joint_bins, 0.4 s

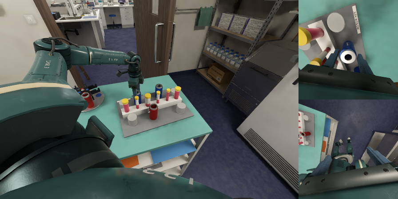R joints 162 33 -115 90 -32 110 -126, 310 -168 555, 0 0 -100, 0 -100 0, 110. L joints 99 72 -117 86 -85 71 -46, 446 477 97, 1 -1 -100, 85 53 0, 57. Torso joints 475. Base. Head 42 43. Camera 91 56 548, 54 49 -68, 67 -74 0

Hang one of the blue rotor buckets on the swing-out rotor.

128 128 128 128 128 128 128 255 128 128 128 128 128 128 128 83 128 128 128 128 128 128
